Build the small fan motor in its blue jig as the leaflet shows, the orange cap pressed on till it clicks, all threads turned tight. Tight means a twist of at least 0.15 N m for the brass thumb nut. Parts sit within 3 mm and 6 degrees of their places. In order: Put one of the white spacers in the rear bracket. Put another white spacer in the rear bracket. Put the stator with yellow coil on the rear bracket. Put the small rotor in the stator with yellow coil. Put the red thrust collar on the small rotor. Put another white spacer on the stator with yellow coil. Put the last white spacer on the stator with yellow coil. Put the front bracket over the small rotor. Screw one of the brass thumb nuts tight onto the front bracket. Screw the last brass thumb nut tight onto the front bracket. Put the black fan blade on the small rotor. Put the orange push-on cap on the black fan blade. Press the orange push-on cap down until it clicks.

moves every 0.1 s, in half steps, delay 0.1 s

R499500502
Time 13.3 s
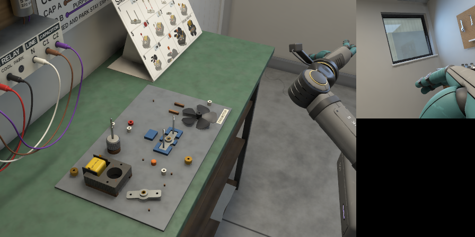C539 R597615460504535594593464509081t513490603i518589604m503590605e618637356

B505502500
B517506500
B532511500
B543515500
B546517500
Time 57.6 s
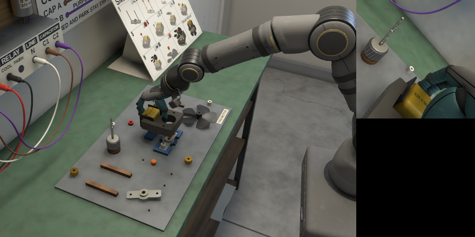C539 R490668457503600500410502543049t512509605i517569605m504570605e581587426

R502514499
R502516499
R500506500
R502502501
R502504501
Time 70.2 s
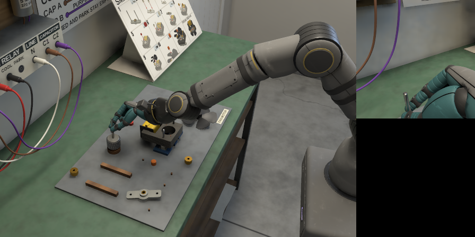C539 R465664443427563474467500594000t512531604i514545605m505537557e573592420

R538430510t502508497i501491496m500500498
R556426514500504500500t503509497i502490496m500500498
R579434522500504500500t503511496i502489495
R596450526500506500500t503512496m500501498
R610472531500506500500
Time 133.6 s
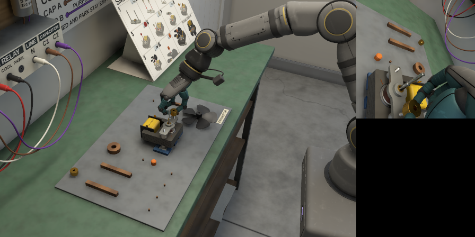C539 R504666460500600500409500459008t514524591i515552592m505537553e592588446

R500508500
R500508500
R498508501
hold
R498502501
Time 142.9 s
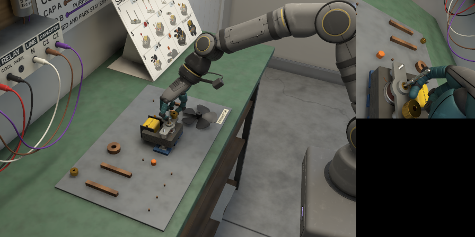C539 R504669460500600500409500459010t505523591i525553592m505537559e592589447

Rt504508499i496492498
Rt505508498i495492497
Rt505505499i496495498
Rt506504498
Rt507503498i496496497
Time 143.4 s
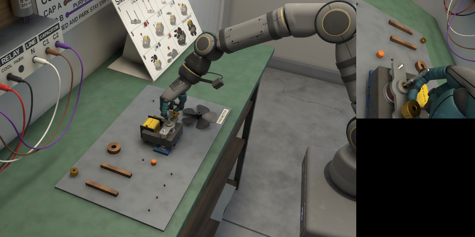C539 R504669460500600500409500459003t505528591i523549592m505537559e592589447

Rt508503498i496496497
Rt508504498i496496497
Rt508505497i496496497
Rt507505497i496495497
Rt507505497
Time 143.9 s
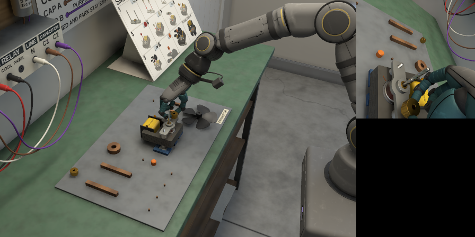C539 R504669461500600500409500459006t510525591i518551592m505537559e592589447

hold
Rt503499499i499502500
Rt502497499i499505500
Rt501497500i500505500
Rt497498500i504503500
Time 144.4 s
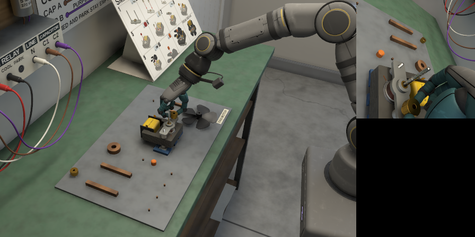C539 R504669461500600500409500459011t515522591i515554592m505537559e592589447

Rt491501500i508499500
Rt489502500i511496500
Rt491504500i507495500
Rt497505499i502494499
Rt502507499i497493498
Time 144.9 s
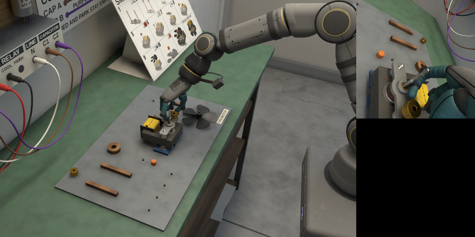C539 R504669460500600500409500459009t504523591i525553592m505537559e592589447

Rt505508498i495492497
Rt505505499i496494498
Rt506504499
Ri496496498
Rt507504498
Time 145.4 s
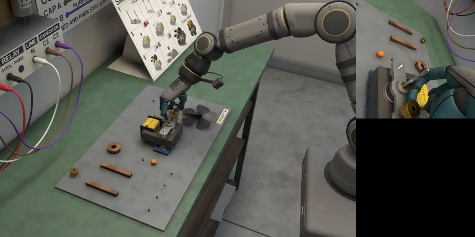C539 R503669460500600500409500459003t505527591i523549592m505537559e592589447

Rt508504498i496496497
Rt508504498i496496497
Rt508505497i496495497
Rt508505497
hold
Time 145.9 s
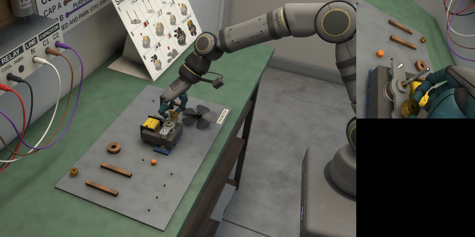C539 R504669461500600500409500459007t511525591i517551592m505537559e592589447

Rt504499499i499501500
Rt503498499i499504500
Rt502497500i499505500
Rt498498500i502503500
Rt493500500i507501500
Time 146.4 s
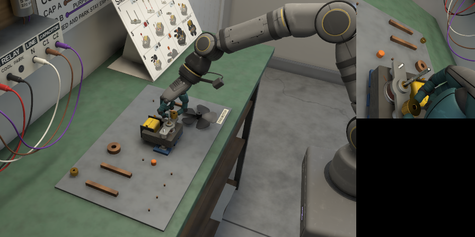C539 R504669461500600500409500459011t515522591i515554592m505537559e592589447

R500500500t489502500i510497500
Rt489503500i509496500
Rt494504500i504495500
Rt500506499i499493498
Rt505508498i496492497
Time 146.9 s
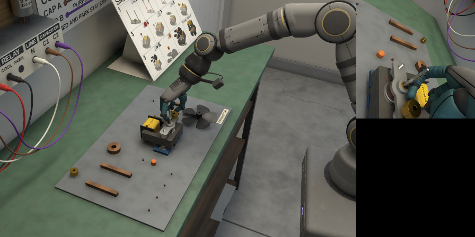C539 R504669460500600500409500459007t503525591i525552592m505537559e592589447

Rt506506499i495493498
Ri496495498
Rt506504499
Rt506503498i496496497
Rt507503498
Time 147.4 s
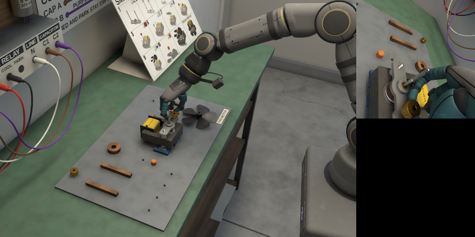C539 R504669460500600500409500459004t506527591i523549592m505537559e592589447

Rt508504498i495496497
Rt508505498
Rt508505497i496495497
hold
Rt504499499i498500500
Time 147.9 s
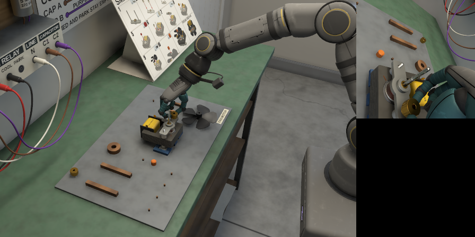C539 R504669461500600500409500459007t512525591i516551592m505537559e592589447

Rt503498499i499503500
Rt503497500i500505500
Rt500498500
Rt495499500i505502500
Rt490501500i509498500
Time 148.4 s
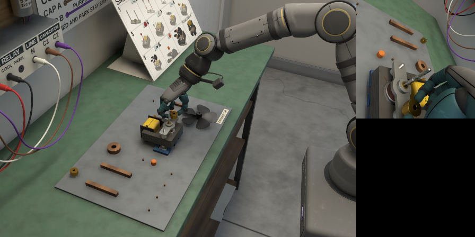C539 R504669460500600500409500459013t515522591i515556592m505537559e592589447

Rt488502500i510496500
Rt492503500i506495500
Rt498505499i501494499
Rt504508499i497492498
Rt506509498i496492497
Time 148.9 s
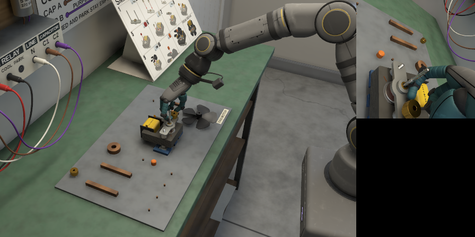C539 R504669460500600500409500459006t504525591i525550592m505537559e592589447

Rt505505499
Rt505504499i496495498
Rt506503499i495496498
Rt507503498
Rt508504498i495496497
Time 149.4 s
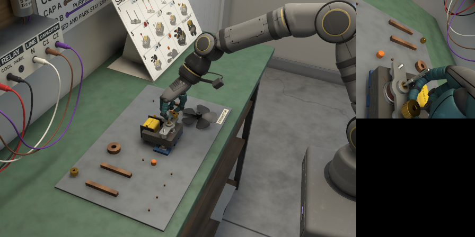C539 R504669460500600500409500459004t506527591i522550592m505537559e592589447

Rt508504498
Rt508505497i496495497
Rt507505497
hold
Rt503499500i499502500
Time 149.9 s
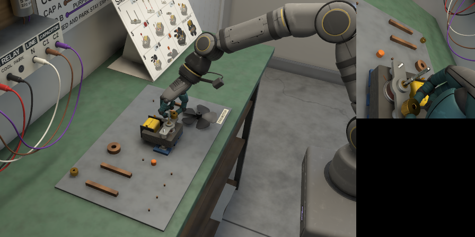C539 R504669461500600500409500459007t513525591i516551592m505537559e592589447

Rt502497500i499505500
hold
Rt498498499i503503499
Rt492500500i508499500
Rt489502500i511497500
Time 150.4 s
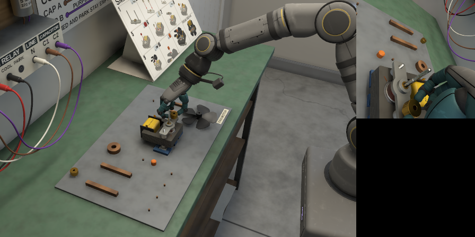C539 R504669460500600500409500459013t514521591i516556592m505537559e592589447

Rt490503500i508495500
Rt496504499i503495499
Rt502507499i498493499
Rt505508499i495492498
Rt506506499
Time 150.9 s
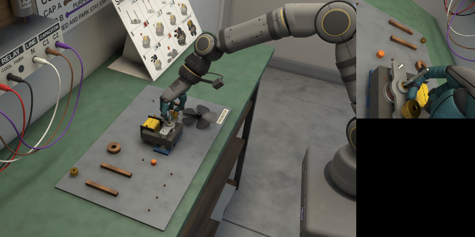C539 R504669460500600500409500459004t505527590i524549592m505537559e592589447

hold
Rt506504498i497495497
Rt506504498i496495497
Rt507504498i495496497
Rt508504498i495496497
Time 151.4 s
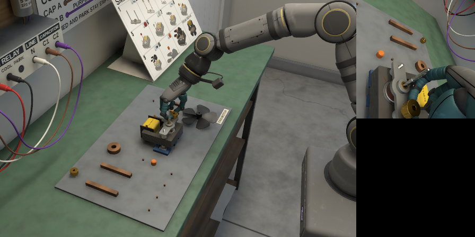C539 R504669460500600500409500459004t506527591i522549592m505537559e592589447

Rt508505498i496495497
Rt507505497i497495497
Rt506506497
Rt504499500i499501500
Rt503498500i499504500
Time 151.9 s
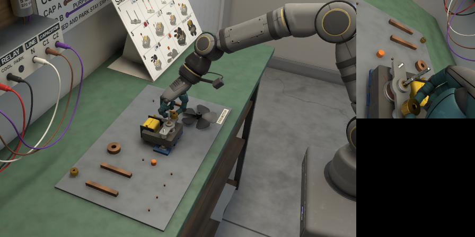C539 R504669461500600500409500459007t513525591i515551592m505537559e592589447

Rt502497500i499505500
Rt499498499i501503499
Rt494499500i506501500
Rt490501500i510498500
Rt489503500i510496500
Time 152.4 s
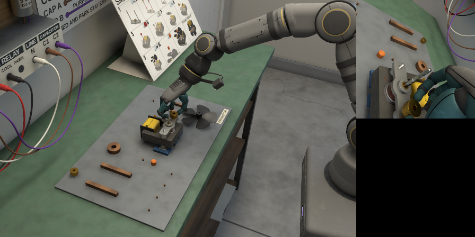C539 R504669460500600500409500459013t512522591i518556592m505537559e592589447

Rt493504500i505495500
Rt499506499i500493499
Rt504508498i496492498
Rt505508498i495492497
Rt505504499
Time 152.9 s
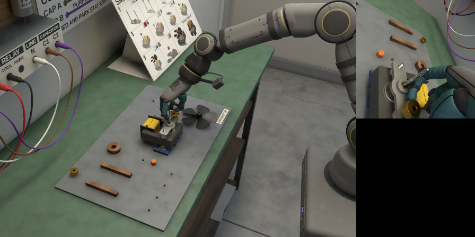C539 R504669460500600500409500459003t505528590i524548592m505537559e592589447

Rt506503499i497495498
Rt507503498i496496497
Rt507503498
Rt508504498i495496497
Rt508504498i496495497
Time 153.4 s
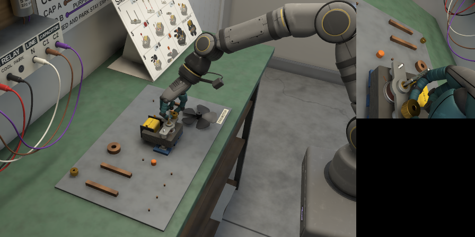C539 R504669461500600500409500459005t507526591i521550592m505537559e592589447

Rt508505498i496495498
hold
Rt506506497
Rt503499499i499502499
Rt503497500i499505500
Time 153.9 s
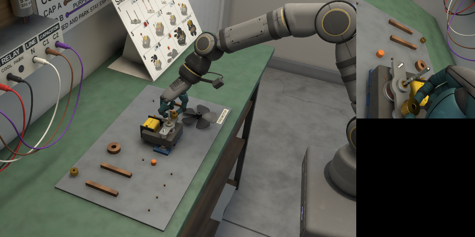C539 R504669461500600500409500459007t514525591i515551592m505537559e592589447

Rt501497500
Rt496498500i504503500
Rt491500500i509499500
Rt488502500i511496500
Rt491503500i507495500
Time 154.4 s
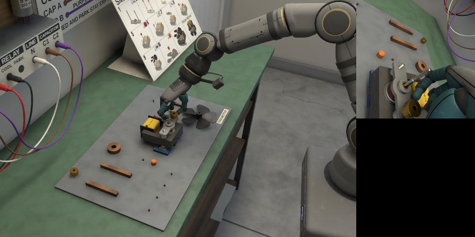C539 R504669460500600500409500459013t511521591i519556592m505537559e592589447

Rt497505499i501494499
Rt503507499i497493498
Rt505509498i495492497
Rt506506499
hold
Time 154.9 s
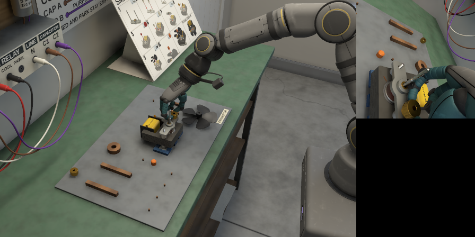C539 R504669460500600500409500459003t505528591i523549592m505537559e592589447

Rt506503499i496495498
Rt507503498
Rt507503498i495496497
Rt508504497
Rt508505497i496495497
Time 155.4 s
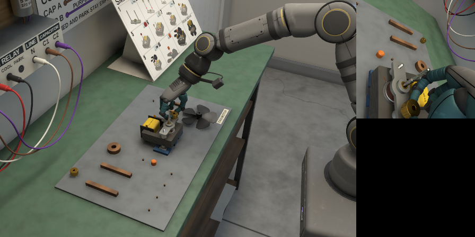C539 R504669460500600500409500459006t508526591i520550592m505537559e592589447

Rt507505497
Rt506506497
Rt503499500i498501500
Rt503498500i499504500
Rt502497500i499505500
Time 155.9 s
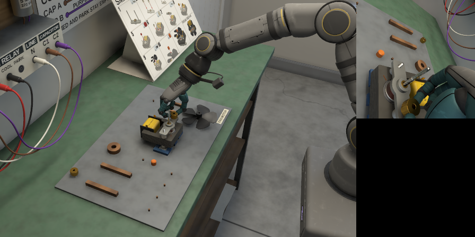C539 R504669461500600500409500459008t514524591i515552592m505537559e592589447

R499500498t498498499i502503499
Rt493500500i507500500
Rt489502500i510497500
Rt489503500i509496500
Rt495504499i504495499
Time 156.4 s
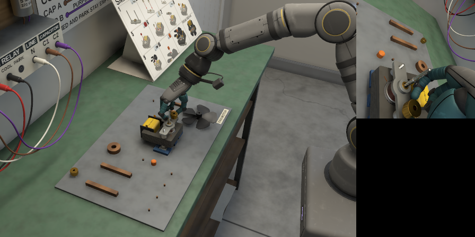C539 R504669460500600500409500459011t509522591i521555592m505537559e592589447

Rt501506499i499494499
Rt505508498i496492498
Rt506506499i496493498
hold
Rt506504499i496495498
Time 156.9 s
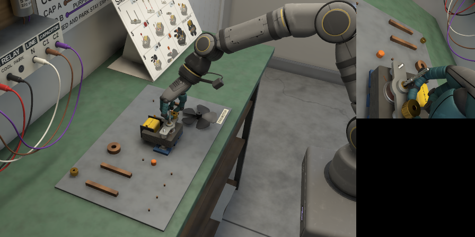C539 R504669460500600500409500459003t505528591i524549592m505537559e592589447

Rt506503498i495496497
Rt507503498
Rt508504498i496496497
Rt508505498i496495498
Rt508505498
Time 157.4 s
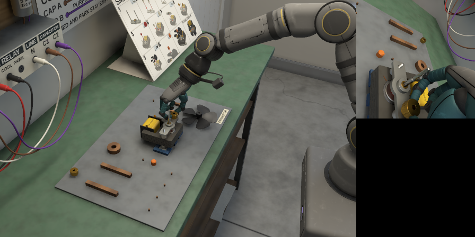C539 R504669461500600500409500459006t508526591i520551592m505537559e592589447

hold
Rt504499499i498500499
Rt503498499i498503499
Rt503497499i499505499
Rt500498500i500504500
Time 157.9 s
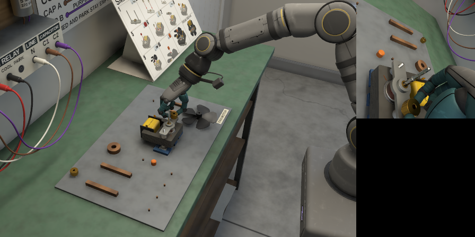C539 R504669461500600500409500459010t514523591i515553592m505537559e592589447

Rt495499500i505502500
Rt490501500i509498500
Rt488502500i510496500
Rt492504500i506495500
Rt498505499i501494499
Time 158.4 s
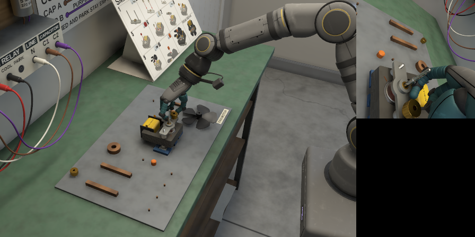C539 R504669460500600500409500459010t505523591i524553592m505537559e592589447

Rt504508499i497492498
Rt506508499i496492498
Rt505505499
Rt505504499i496495498
Rt506503498i495496497
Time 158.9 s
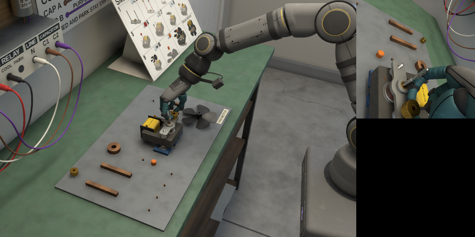C539 R504669460500600500409500459003t505528591i524548592m505537559e592589447

Rt507503498
Rt508504498i495496497
Rt508504498
Rt508505497i496495497
hold
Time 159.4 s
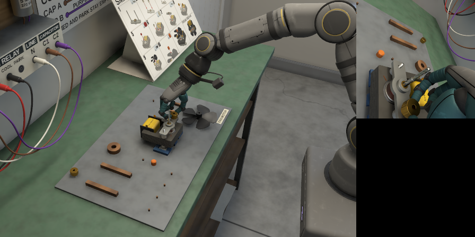C539 R504669461500600500409500459007t510525591i518551592m505537559e592589447

Rt506506497
Rt503499500i499501500
Rt503497500i499504500
Rt501497500i499505500
Rt497498500i503503500
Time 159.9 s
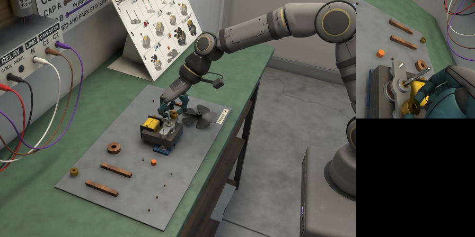C539 R504669461500600500409500459010t515523591i515554592m505537559e592589447

Rt492500500i508500500
Rt489502500i511497500
Rt491503500i508495500
Rt496504499i503494499
Rt502507499i498493498
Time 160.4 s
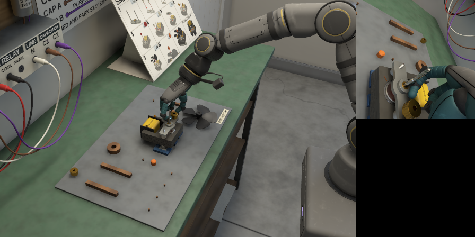C539 R504669460500600500409500459010t505523591i525553592m505537559e592589447

Rt505508498i496492497
Rt506506499i496494498
Ri496495498
hold
Rt506503498i495495497
